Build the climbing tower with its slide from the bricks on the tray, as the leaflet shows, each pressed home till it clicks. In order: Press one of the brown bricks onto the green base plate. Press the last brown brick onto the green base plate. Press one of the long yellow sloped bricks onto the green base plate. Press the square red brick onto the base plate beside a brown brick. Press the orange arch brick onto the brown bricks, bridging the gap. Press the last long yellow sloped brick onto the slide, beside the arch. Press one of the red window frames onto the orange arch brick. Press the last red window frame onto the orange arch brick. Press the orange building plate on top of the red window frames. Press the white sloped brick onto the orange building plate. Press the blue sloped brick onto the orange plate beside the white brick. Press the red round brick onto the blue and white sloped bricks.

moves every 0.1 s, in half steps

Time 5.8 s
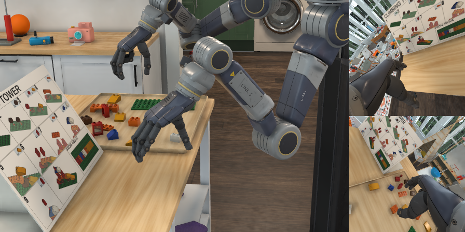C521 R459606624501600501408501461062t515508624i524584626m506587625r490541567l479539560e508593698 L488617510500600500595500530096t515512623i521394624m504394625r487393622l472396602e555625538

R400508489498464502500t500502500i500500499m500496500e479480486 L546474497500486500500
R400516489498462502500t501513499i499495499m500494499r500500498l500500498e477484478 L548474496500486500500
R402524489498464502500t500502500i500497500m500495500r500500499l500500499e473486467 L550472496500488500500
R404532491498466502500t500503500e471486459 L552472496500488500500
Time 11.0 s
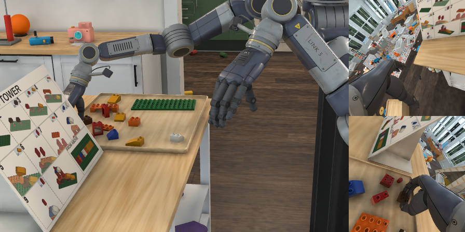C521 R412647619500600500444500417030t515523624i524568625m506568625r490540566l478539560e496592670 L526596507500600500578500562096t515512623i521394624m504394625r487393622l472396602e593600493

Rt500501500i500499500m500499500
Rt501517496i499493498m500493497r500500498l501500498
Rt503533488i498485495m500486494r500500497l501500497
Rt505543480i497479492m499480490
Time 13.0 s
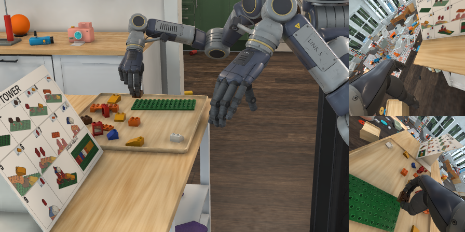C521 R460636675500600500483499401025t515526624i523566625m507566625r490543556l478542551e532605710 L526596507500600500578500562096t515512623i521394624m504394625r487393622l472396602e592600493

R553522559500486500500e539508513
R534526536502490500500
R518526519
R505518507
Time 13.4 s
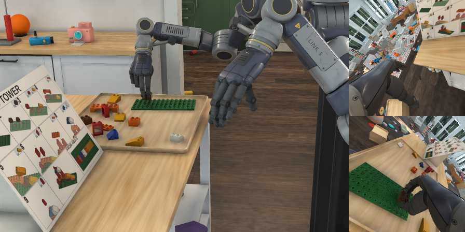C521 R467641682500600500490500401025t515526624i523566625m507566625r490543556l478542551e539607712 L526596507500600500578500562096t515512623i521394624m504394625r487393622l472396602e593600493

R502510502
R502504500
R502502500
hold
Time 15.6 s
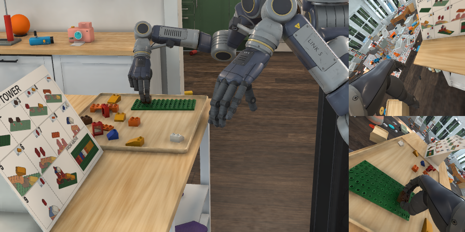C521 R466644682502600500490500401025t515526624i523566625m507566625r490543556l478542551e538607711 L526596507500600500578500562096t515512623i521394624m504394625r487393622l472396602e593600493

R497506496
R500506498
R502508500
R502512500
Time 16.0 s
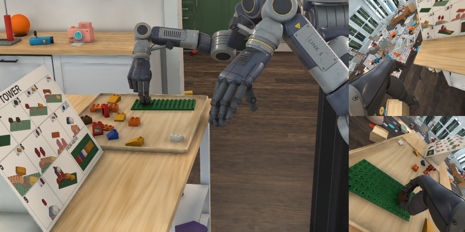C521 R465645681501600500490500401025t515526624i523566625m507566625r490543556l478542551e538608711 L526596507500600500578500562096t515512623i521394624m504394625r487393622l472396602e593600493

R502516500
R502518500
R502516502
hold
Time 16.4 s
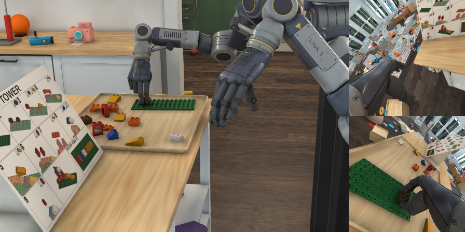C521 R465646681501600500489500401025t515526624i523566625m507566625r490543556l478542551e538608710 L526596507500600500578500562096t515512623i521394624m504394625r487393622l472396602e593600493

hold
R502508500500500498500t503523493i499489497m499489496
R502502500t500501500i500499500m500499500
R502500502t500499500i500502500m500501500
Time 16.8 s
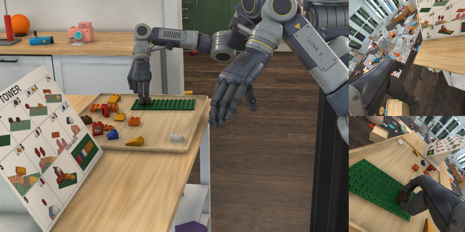C521 R465646681502600500490500401028t515524625i523567626m507567625r490543556l478542551e538608710 L526597507500600500578500562096t515512623i521394624m504394625r487393622l472396602e593600493

R502498502t500498500i500503500m500503500
R504482501t500498500i500504500m500504500
R500466498500502500500t500493500i500507500m500508500r500499502l500499501
R485456487500508502500t500493500i500507500m500507500r500496504l501497503
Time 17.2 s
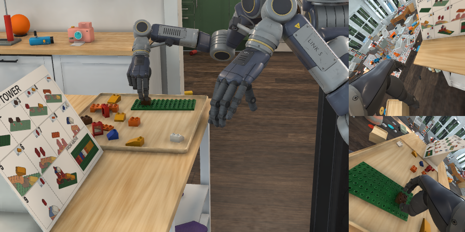C521 R465641681502600500488500401039t515520625i523573626m507573625r490543557l478541551e537607711 L526596507500600500578500562096t515512623i521394624m504394625r487393622l472396602e593600493

R468454472500516502500t500495500r500499505l501498505e474482503
R446460456500526500500t500499500r500499503e463480497
R434468444500532500500r500501505l500500502e454484487
R426476437500536502500l500501503e451488477
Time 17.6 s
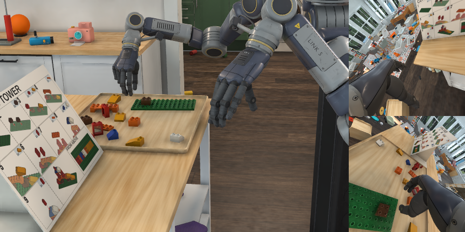C521 R452633671502600500468500405045t515517624i523576626m507576625r490541563l479539556e530603710 L526596507500600500578500562096t515512623i521394624m504394625r487393622l472396602e593600493

R422484436500538502500l500500503e450488473
R422490436500538502500r500500502e449486469
R422496436500538502500e451486467
R422502436501538504500r500499501l500500501e449486461
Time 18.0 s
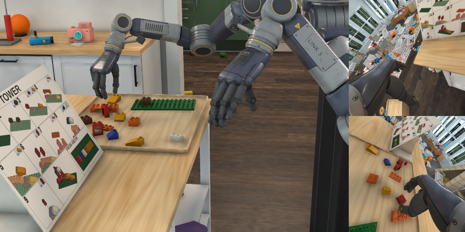C521 R434632657501600500443500418045t515517624i523576626m507576625r490541565l478539559e518600703 L526596507500600500578500562096t515512623i521394624m504394625r487393622l472396602e593600493

R424508436501538504500r500499501e451486457
R429512443500534502500
R439520451500530502500
R458526466500522502500
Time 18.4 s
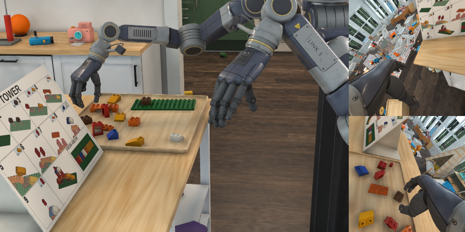C521 R420635644501600500425500434045t515517624i523576626m507576625r490540566l478539559e508597694 L526597507500600500578500562096t515512623i521394624m504394625r487393622l472396602e593600493

R476530482500512502500
R491526494500506502500
R500516500
R502508502
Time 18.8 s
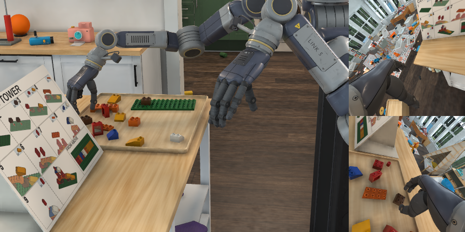C521 R417640643500600500422500437045t515517624i523576626m507576625r490540566l478539559e507598690 L526596507500600500578500562096t515512623i521394624m504394625r487393622l472396602e593600493

R502506502
hold
hold
hold
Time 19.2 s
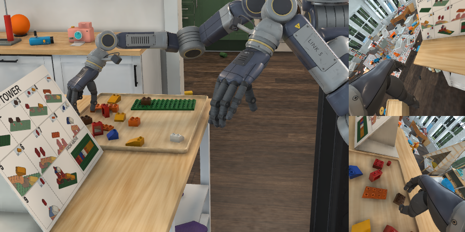C521 R417641643500600500422500437045t515517624i523576626m507576625r490540566l478539559e507598690 L526596507500600500578500562096t515512623i521394624m504394625r487393622l472396602e593600493

R504508501500498500500
R504518501
R502526500
R502526500
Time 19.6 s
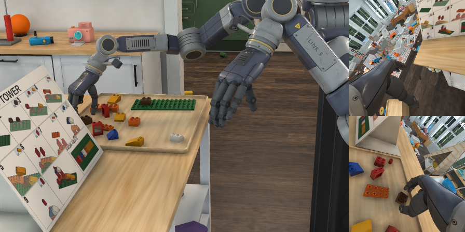C521 R417645643500600500423500436045t515517624i523576626m507576625r490540566l478539559e508600690 L526596507500600500578500562096t515512623i521394624m504394625r487393622l472396602e593600493

R502520502
R502512502
R502506500
hold
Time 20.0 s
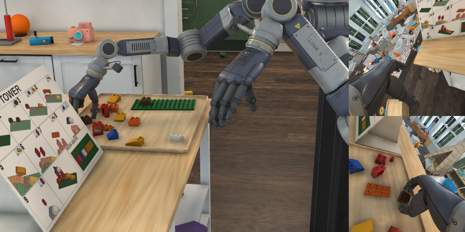C521 R418648643500600500423500436045t515517624i523576626m507576625r490540566l478539559e508601689 L526596507500600500578500562096t515512623i521394624m504394625r487393622l472396602e593600493

hold
R500498502
hold
Rt500505500i500495500m500496500
Ri500494500m500495500
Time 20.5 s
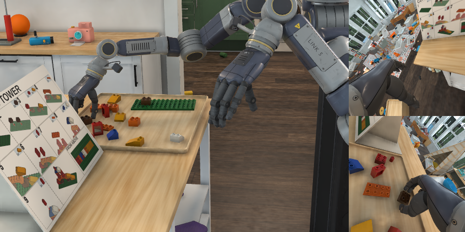C521 R417648643500600500423500437040t515519625i523574626m507574625r490540566l478539559e508601689 L526596507500600500578500562096t515512623i521394624m504394625r487393622l472396602e593600493

Rt500505500i500494500
Rt500505500i500494500m500495500
Rt500504500i500494500m500495500
Rt500504500i500494500m500495500
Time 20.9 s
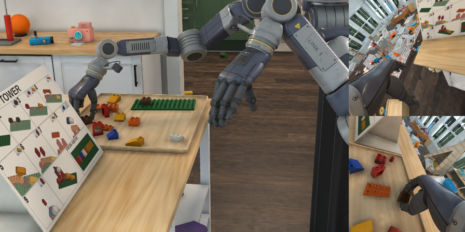C521 R417648643500600500423500437030t515523625i524567626m507568625r490540566l478539559e508601689 L526596507500600500578500562096t515512623i521394624m504394625r487393622l472396602e593600493

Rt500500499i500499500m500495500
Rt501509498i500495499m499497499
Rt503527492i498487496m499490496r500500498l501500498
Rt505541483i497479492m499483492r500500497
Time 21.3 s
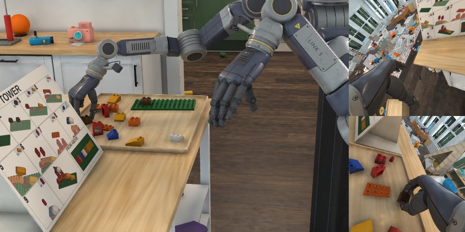C521 R417648643500600500423500437026t515525624i524566626m506567625r490540565l479539558e508601689 L526596507500600500578500562096t515512623i521394624m504394625r487393622l472396602e593600493

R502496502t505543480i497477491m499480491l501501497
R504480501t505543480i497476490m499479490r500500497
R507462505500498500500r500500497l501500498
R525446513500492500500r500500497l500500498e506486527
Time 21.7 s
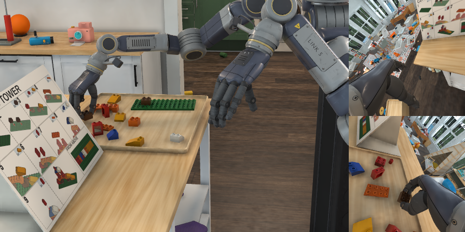C521 R419642643500600500424500435025t514526624i523565625m507566625r490540561l479540555e508600690 L526597507500600500578500562096t515512623i521394624m504394625r487393622l472396602e593600493

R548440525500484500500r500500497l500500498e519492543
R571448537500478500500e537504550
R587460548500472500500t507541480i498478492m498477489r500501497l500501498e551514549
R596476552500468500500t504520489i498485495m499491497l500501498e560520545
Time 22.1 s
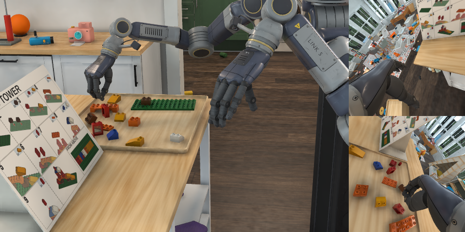C521 R434632652499600500436500423000t516552616i524554622m504550618r490541558l479541553e516601700 L526596507500600500578500562096t515512623i521394624m504394625r487393622l472396602e593600493

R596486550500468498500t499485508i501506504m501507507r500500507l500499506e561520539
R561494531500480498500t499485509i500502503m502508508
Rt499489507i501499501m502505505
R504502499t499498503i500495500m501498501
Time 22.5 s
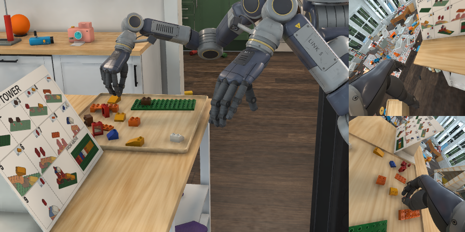C521 R445631657499600500446500416000t515540624i524555625m506555625r490540566l479539559e525604706 L526596507500600500578500562096t515512623i521394624m504394625r487393622l472396602e593600493

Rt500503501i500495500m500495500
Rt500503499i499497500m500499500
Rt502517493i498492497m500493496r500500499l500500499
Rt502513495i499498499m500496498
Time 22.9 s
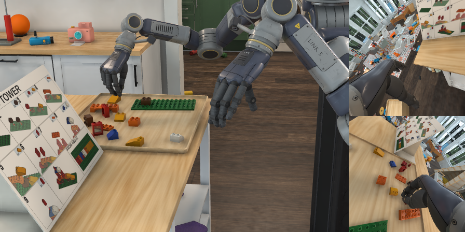C521 R445631657500600500446500416000t515544623i523551625m507552624r490540565l478539559e525604706 L526596507500600500578500562096t515512623i521394624m504394625r487393622l472396602e593600493

Rt500495501i500514503m499488487
Rt500474504i498534503m498486472
Rt497452502i495541501m500491458r500500501l501500501
Rt498457500i494537497m501501463
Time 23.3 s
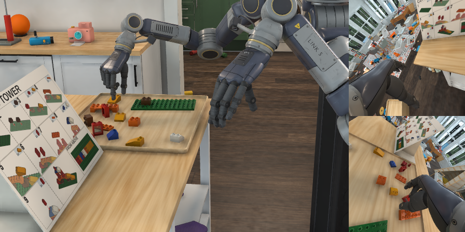C521 R445631657500600500446500416038t514511628i521589628m505539588r491540565l479539559e525604706 L526596507500600500578500562096t515512623i521394624m504394625r487393622l472396602e593600493

Rt501469496i494523495l500500501
Rt502484496i496511496
Rm500501498
hold
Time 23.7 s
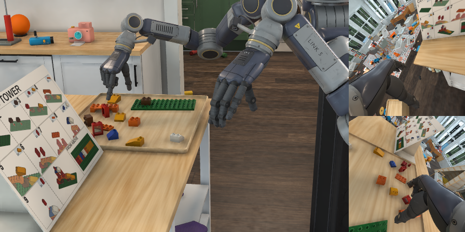C521 R445631657500600500446500416069t515489623i516601625m506543575r490540566l478539560e525604706 L526596507500600500578500562096t515512623i521394624m504394625r487393622l472396602e593600493

R502496500t500508501i499496500
R498486498500508502500t499517501i499489500
R493478493500520502500t500516501
R487476488502538502500t500513500
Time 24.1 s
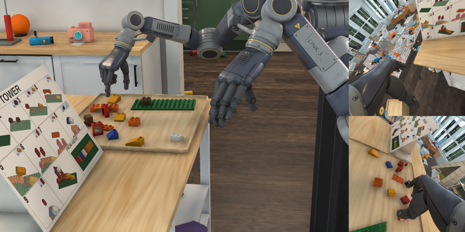C521 R443628656499600501437500422047t515505624i515590626m506543575r490540566l478539560e525604706 L526596507500600500578500562096t515512623i521394624m504394625r487393622l472396602e593600493

R480480482503554504500t500513500i500492499
R475486476505566503500t500507500i500489500
R473490475505574503500t500505500i500488500
R471492475505578503500t500503500i500495500e461494469
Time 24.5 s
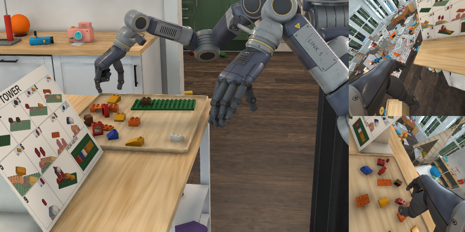C521 R437625652499600505407500463033t515514624i515578625m506543574r490540566l478539560e521604702 L526596507500600500578500562096t515512623i521394624m504394625r487393622l472396602e593600493

R471496475505578503500i500497500e451488461
R469500476507578503500t500503500i500498500e442482446
R469502476506578501500i500495500e438478435
R469504476506576499500t501510498i502487498m500500497r500500498l500500498e436474425
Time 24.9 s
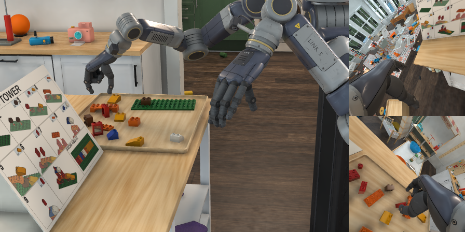C521 R430626646502600509402500521027t515517624i515575625m506543574r490540566l478539560e510601691 L526596507500600500578500562096t515512623i521394624m504394625r487393622l472396602e593600493

R469508478506576499500t500501500i501500500m501500500r499500500l501500500e438470415
R469512478506578499500i500504500m500500501e442464406
R469516478506576499500i499507501r500500501l500500501
R471522479504568497500
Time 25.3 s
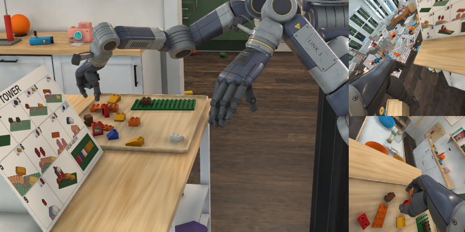C521 R423629641510599510429500570027t515518624i515576625m506543575r490540566l479539559e497593671 L526597507500600500578500562096t515512623i521394624m504394625r487393622l472396602e593600493

R476526482502558498500
R486532491502542498500
R493534497502526500500
R498528500
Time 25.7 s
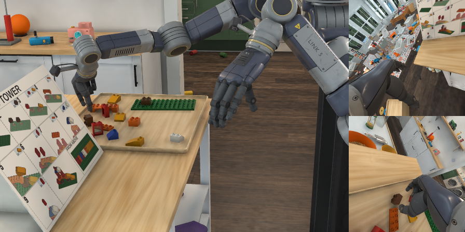C521 R420636639514599508451500587028t515518624i515577625m506543575r490540566l478539560e493587654 L526597507500600500578500562096t515512623i521394624m504394625r487393622l472396602e593600493

R500516502500502500500
R501510504
R502506502
hold
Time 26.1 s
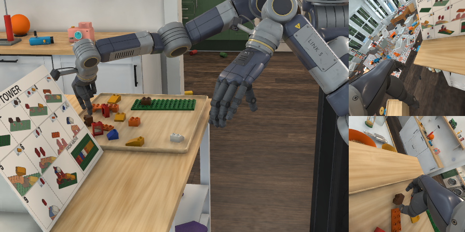C521 R420638639514599508451500587028t515518624i515577625m506543575r490540566l478539560e493587653 L526597507500600500578500562096t515512623i521394624m504394625r487393622l472396602e593600493

hold
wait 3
R503498504
R503500505
hold
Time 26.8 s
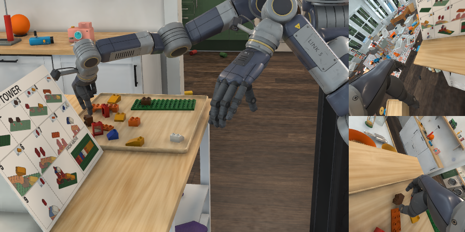C521 R420638639514599508451500587028t515518624i515577625m506543575r490540566l478539560e494587653 L526597507500600500578500562096t515512623i521394624m504394625r487393622l472396602e593600493

hold
R502498502
hold
R502502502500502500500
R504508501500506500500
R504516501500506502500
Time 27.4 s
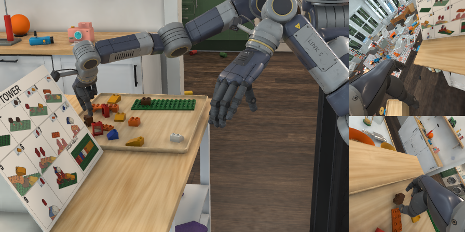C521 R420640639514599508454500589028t515518624i515577625m506543575r490540566l478539560e494587652 L526597507500600500578500562096t515512623i521394624m504394625r487393622l472396602e593600493

R502522502
R503526504
R503522504
R502516502
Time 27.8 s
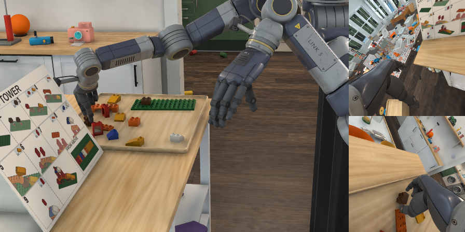C521 R420645639514599508454499589028t515518624i515577625m506543575r490540566l478539560e494589651 L526597507500600500578500562096t515512623i521394624m504394625r487393622l472396602e593600493

R502510502
R502506502
hold
hold
hold
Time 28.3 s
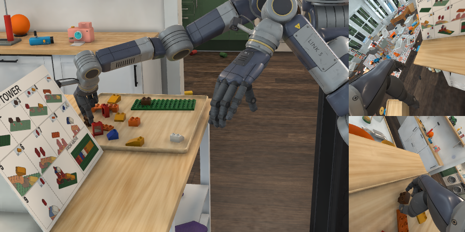C521 R420646639514599508454499589028t515518624i515577625m506543575r490540566l478539560e495589650 L526597507500600500578500562096t515512623i521394624m504394625r487393622l472396602e593600493

R502498502498500500500t500506500i500495500
hold
R503486504i500495500
R502472502t500504500i500495500
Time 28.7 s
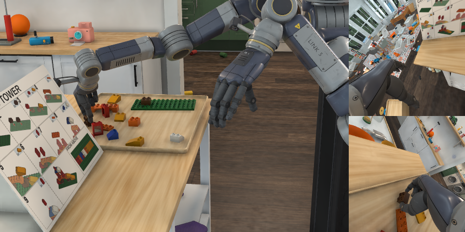C521 R420645639513599507454500589019t515523624i515572626m506543575r490540566l478539560e494589651 L526597507500600500578500562096t515512623i521394624m504394625r487393622l472396602e593600493

R507466503498498500500t500504500i500495500
R513468504498496502500t500504500i500495500
R525474503496490509500t500504500i500495500e511528557
R535478503491482514500t500504500i500495500
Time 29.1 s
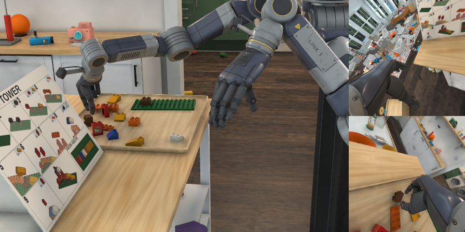C521 R424638639508600505449500586012t515528624i516566626m506543575r490540566l478539560e495592659 L526597507500600500578500562096t515512623i521394624m504394625r487393622l472396602e593600493

R544482505489478516500t500504500i500494500
R552486506485474519500t500504500i500494500
R560490502482470522500t500504500i500494500
R568490503478466523500t499504500i500494500
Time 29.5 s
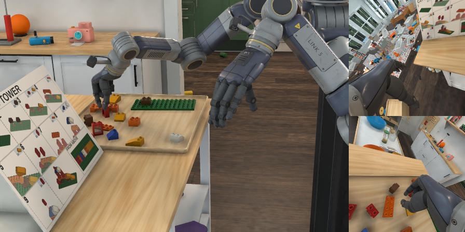C521 R435636639493600493432500574004t515533624i516559626m506543575r490540566l478539560e506605676 L526596507500600500578500562096t515512623i521394624m504394625r487393622l472396602e593600493

R576492505472462524500t500505500i501494500e603570575
R581496506468460525500t500505500i501494500e627572564
R580500504468458523500t500505500i501495499e645572540
R576502505467460519500t500505500i500496499e655570501
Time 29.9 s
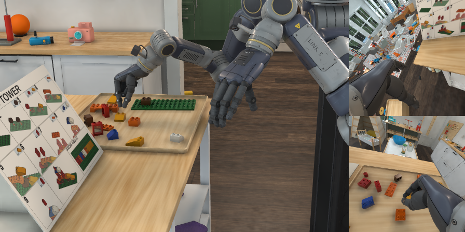C521 R451635639482593467413501549000t515538625i517552626m506543575r490540566l478539560e533621689 L526596507500600500578500562096t515512623i521394624m504394625r487393622l472396602e593600493

R568504505468464515500t500505500e657568448
R564508505470466512500t500503499i500497499m500500499e644560394
R563512508469466510500t500507497i501491497m500500498r500500499l501500499e618542358
R560512506467466509500t500505498i501494498m500500497r500500497l501500497
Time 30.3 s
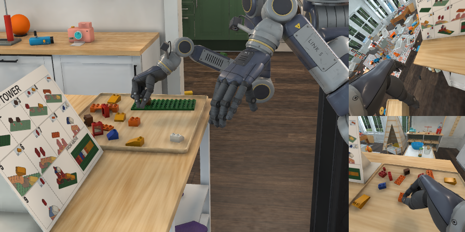C521 R465636639486580441403501525000t515540624i517551625m506543573r490540565l479539559e565634669 L526596507500600500578500562096t515512623i521394624m504394625r487393622l472396602e593600493

R558516505467466509500m500500497e536502366
R556526505471466506500m500500497r500500497l500500497e516494415
R547532503476472503500m500500497r500501498l500501498e509494462
R531532504486484501500t501504499e505498485
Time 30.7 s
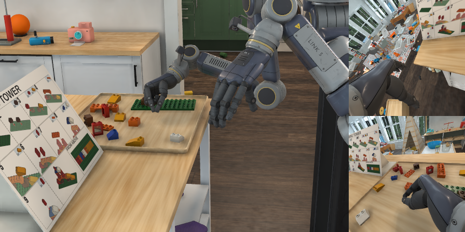C521 R476641639497565424400500504000t515540624i517551625m506544569r490541562l479540555e570634647 L526597507500600500578500562096t515512623i521394624m504394625r487393622l472396602e593600493

R517528503494492499500r500501499e503500493
R507522503i501496499m500500499
R502518502500498500500
R500514502t500504498
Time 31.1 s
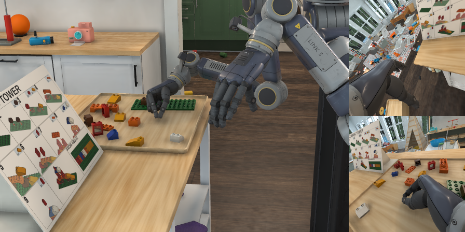C521 R478646639499564423400500502000t515540625i517551626m506544568r490541561l479540555e571633646 L526597507500600500578500562096t515512623i521394624m504394625r487393622l472396602e593600493

R501508504
R502506508
R502506510
R502506510
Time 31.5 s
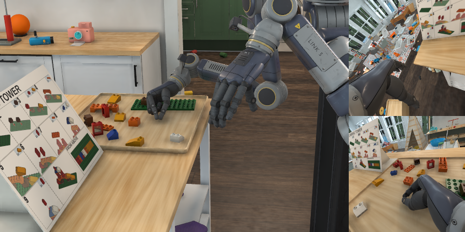C521 R478648641499564423400500502000t515539624i517550625m506544568r490541561l479540555e571633646 L526597507500600500578500562096t515512623i521394624m504394625r487393622l472396602e593600493

R502506508
R502506508
R501504506t500504499
hold
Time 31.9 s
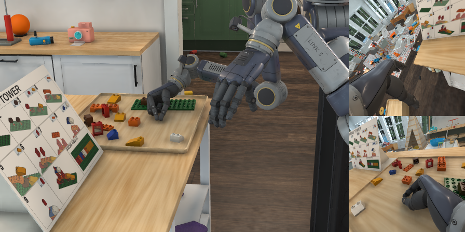C521 R478649642499564423400500502000t515539624i517550625m506544568r490541561l479540555e570634646 L526597507500600500578500562096t515512623i521394624m504394625r487393622l472396602e593600493

hold
hold
Ri500497499
hold
R500500500
hold
Ri501498499
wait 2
